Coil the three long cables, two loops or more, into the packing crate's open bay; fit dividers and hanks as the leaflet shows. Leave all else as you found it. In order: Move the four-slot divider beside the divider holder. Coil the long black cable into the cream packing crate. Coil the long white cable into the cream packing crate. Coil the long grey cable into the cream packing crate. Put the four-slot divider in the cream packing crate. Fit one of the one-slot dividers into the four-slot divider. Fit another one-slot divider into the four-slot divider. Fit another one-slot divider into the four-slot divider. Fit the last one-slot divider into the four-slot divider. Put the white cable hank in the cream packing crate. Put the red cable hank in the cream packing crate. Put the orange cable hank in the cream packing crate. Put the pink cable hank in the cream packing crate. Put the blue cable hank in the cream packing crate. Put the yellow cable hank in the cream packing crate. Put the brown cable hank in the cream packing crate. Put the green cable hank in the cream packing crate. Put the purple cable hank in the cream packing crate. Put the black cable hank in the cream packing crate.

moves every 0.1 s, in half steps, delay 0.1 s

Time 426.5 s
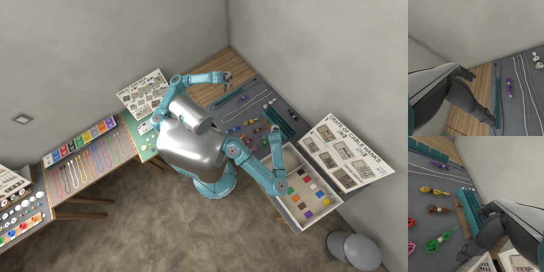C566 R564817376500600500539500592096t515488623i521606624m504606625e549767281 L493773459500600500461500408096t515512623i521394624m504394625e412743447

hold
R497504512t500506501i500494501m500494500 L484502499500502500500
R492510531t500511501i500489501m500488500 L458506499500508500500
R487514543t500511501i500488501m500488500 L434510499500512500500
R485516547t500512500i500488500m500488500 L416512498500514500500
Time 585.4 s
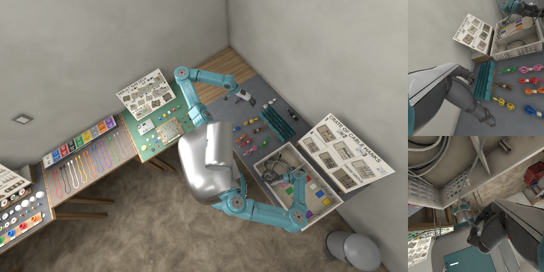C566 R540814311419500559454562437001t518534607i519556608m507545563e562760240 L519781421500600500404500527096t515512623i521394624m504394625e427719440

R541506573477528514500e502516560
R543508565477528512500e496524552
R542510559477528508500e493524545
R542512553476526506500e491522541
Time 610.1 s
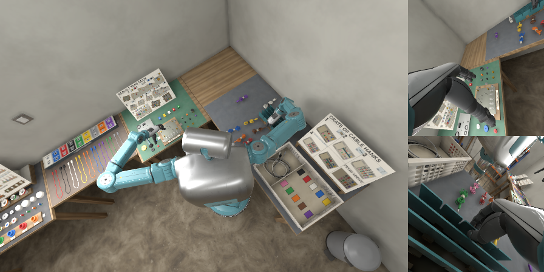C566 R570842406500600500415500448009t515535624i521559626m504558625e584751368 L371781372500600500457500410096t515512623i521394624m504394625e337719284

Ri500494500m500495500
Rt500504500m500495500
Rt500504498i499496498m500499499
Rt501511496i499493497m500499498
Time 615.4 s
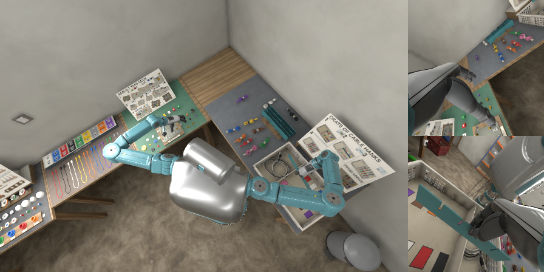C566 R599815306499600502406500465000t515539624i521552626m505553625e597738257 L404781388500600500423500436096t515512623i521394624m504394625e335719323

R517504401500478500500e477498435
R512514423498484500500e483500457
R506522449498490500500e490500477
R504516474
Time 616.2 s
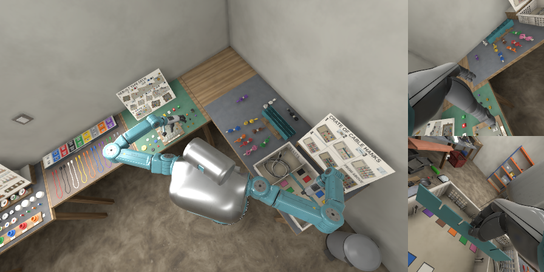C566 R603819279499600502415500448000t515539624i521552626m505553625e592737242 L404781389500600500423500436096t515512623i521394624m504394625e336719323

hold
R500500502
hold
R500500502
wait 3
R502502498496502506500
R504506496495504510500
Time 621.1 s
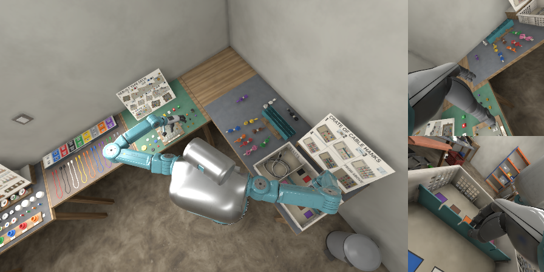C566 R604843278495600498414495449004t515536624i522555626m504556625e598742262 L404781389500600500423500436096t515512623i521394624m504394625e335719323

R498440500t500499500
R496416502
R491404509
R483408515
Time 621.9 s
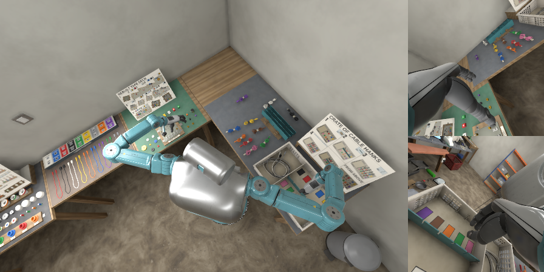C566 R600815281496600498414495449013t515533624i522561626m504561625e592736244 L404781389500600500423500436096t515512623i521394624m504394625e335719323

hold
B502500504
B508501516
R500500502 B516502532
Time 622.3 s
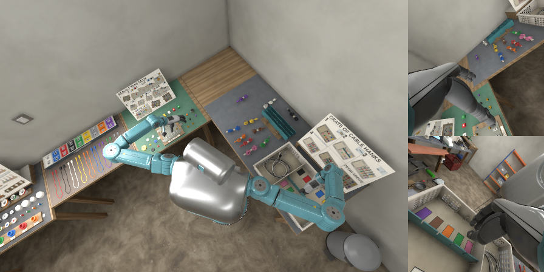C566 R600815282495600498414495449013t515533624i522561626m504561625e593736245 L403781388500600500424500436096t515512623i521394624m504394625e335719323

B524502546
B530503557
B534504565
B535505568
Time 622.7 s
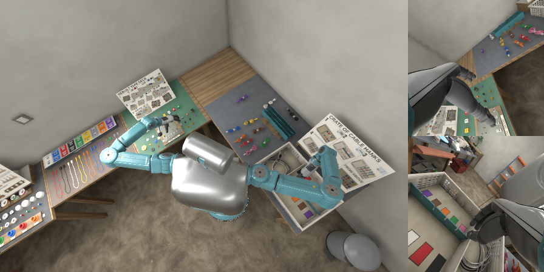C566 R600815304495600497420495440013t515533624i522561626m504561625e598736272 L394781389500600500431500428096t515512623i521394624m504394625e332719316

B534505566
B530504559
B525503548
B517502535
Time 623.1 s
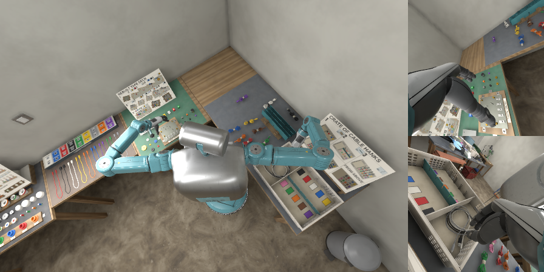C566 R593815352496600496435494424013t515533624i522561626m504561625e599736314 L373781388500600500449500414096t515512623i521394624m504394625e330719304

B509501519
hold
hold
R502500500500500500500
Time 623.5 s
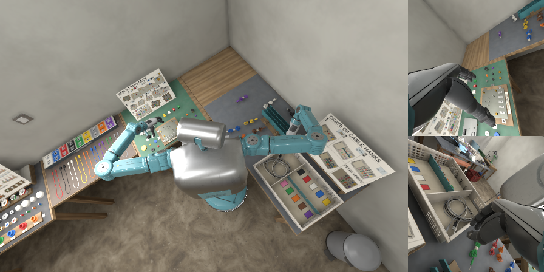C566 R589815365496600496441494420013t515533624i522561626m504561625e597736328 L366781387500600500455500411096t515512623i521394624m504394625e329719300

R500500502
hold
hold
hold
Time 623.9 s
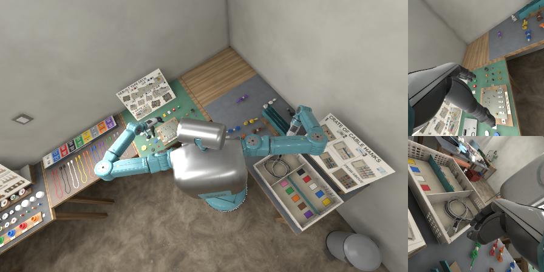C566 R589815365496600496441494420013t515533624i522561626m504561625e597736328 L367781387500600500454500411096t515512623i521394624m504394625e329719300

R492504523500506500500
R484510549502512498500
R474514578502518496500
R467518595502524498500
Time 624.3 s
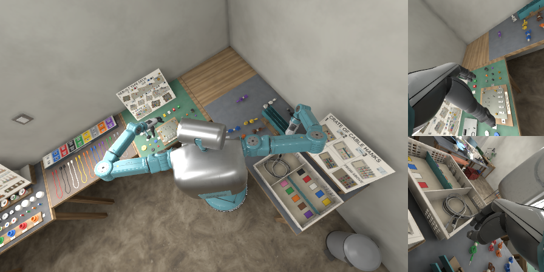C566 R588816370497600496437495422013t515533624i522561626m504561625e597737332 L367781386500600500455500411096t515512623i521394624m504394625e329719300

R464520605504526498500
R464522605504526496500
R466520605504524496500
R467522601504524498500
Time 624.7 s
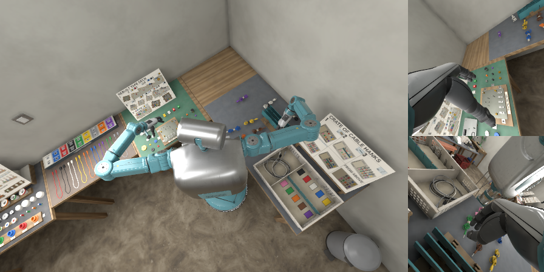C566 R580820391499600498424498435013t515533624i522561626m504561625e594739350 L367781387500600500455500411096t515512623i521394624m504394625e329719300

R470532586504520498500
R475542568504516498500e467520569
R487548541
R495546518
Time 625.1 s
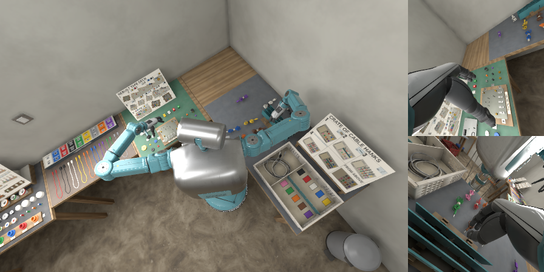C566 R574827409500600499415500447013t515533624i522561626m504561625e587744366 L367781387500600500455500411096t515512623i521394624m504394625e329719300

R500530502
R500510500
hold
hold
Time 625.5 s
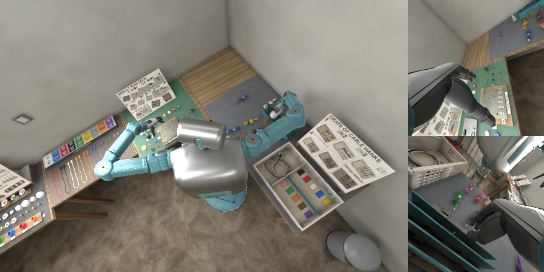C566 R573833412500600500415500448013t515533624i522561626m504561625e584747370 L367781386500600500454500411096t515512623i521394624m504394625e329719300

hold
hold
R502500498
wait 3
R502516502
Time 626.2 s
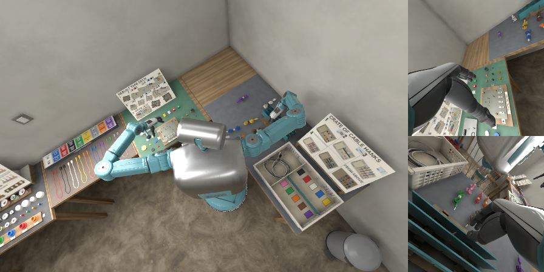C566 R573833412500600500415501448013t515533624i522561626m504561625e584747370 L367781386500600500455500411096t515512623i521394624m504394625e329719300

R502532502
R502536502
R502530502
R500524500
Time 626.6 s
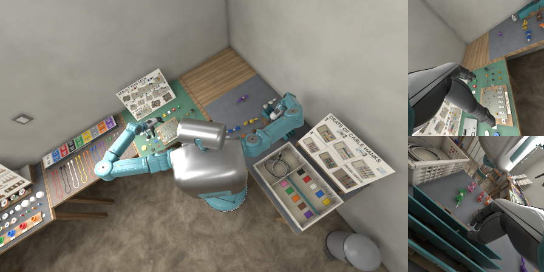C566 R574838412500600500415500448013t515533624i522561626m504561625e582750372 L367781387500600500455500411096t515512623i521394624m504394625e329719300

R498520500
R500512500
hold
hold
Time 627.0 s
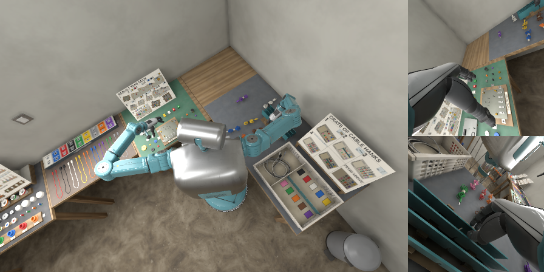C566 R574842412500600500415500448013t515533624i522561626m504561625e580753373 L367781386500600500455500411096t515512623i521394624m504394625e329719300

hold
Rt500504501i499493500m500495500
hold
Rt500505500i500492499m500494500
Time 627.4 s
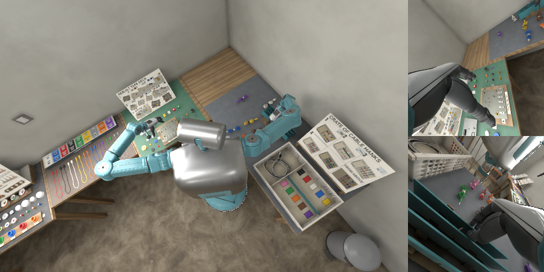C566 R574842412500600500415501448011t515533624i521560626m504560626e580753373 L367781386500600500455500411096t515512623i521394624m504394625e329719300

Rt500507499i500494499m500494499
Rm500495500
Rt500504499i500497499m500500499
Rt501510496i499493497m500499498
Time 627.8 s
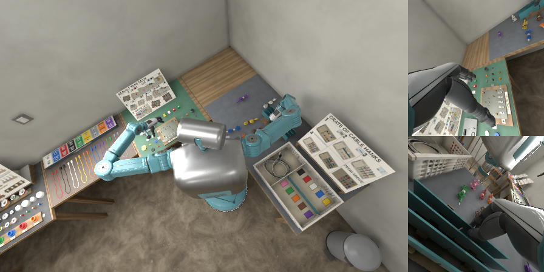C566 R574842412500600500415501448000t515538625i521553626m504553626e580753373 L367781386500600500455500411096t515512623i521394624m504394625e329719300

Rt501516494i499490495m500497497
Ri499489495m500496498
R500492500i499488495m500495498
R500476500
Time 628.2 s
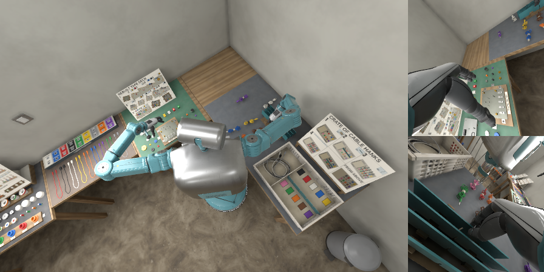C566 R574843412500600500415501448000t515540624i521552625m504553624e580753373 L367781386500600500455500411096t515512623i521394624m504394625e329719300

R500458500
R500444502
R500434500
R496424498e522460474
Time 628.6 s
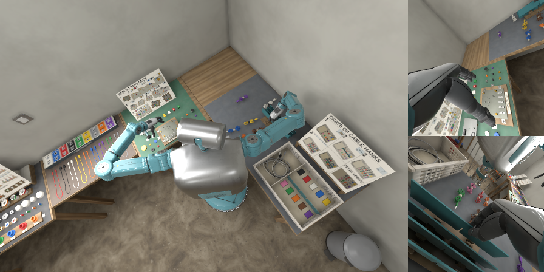C566 R574835412501600501415501448000t515539624i521552625m504553625e584748370 L367781386500600500455500411096t515512623i521394624m504394625e329719300

R482424497e520460472
R457430493
R437442489
R423452488
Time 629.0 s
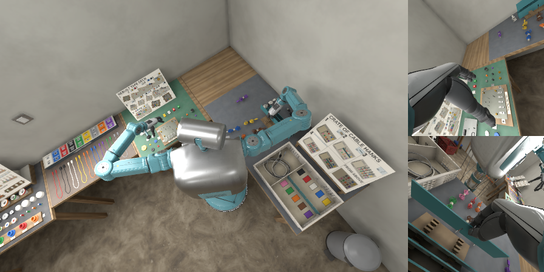C566 R567817411501600501415501447000t515539624i521552625m504553625e588741364 L367781386500600500455500411096t515512623i521394624m504394625e329719300

R423464488
R435474489
R457484493
R480492495
